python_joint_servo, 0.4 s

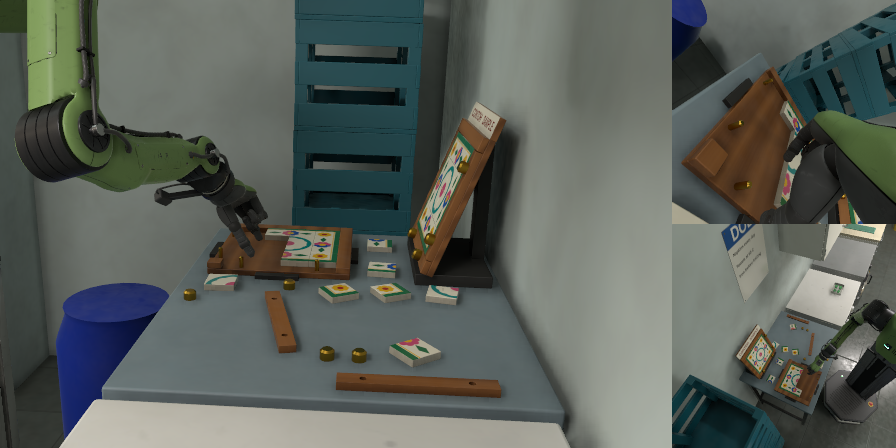R joints -31 21 114 -36 -13, 346 -284 898, 24 -40 -89, 91 40 7, 41, tips 15 8 124, 15 85 125, 6 43 74, -10 40 66. Torso joints 883. Base. Camera -647 -992 1283, 85 46 -27, 48 -87 3
arm.servo_j([-0.539, 0.372, 1.990, -0.624, -0.233])
arm.gripper.move(0.041)
arm.move_thumb(0.015, 0.008, 0.124)
arm.move_index(0.015, 0.085, 0.125)
arm.move_middle(0.006, 0.043, 0.074)
arm.move_ring(-0.010, 0.040, 0.066)
torso.move(0.883)
base.move(0.000, 0.000, 0.000)

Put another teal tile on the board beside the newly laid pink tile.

arm.servo_j([-0.770, 0.440, 2.095, -0.558, -0.227])
arm.move_thumb(0.015, 0.009, 0.124)
arm.move_ring(-0.010, 0.040, 0.065)
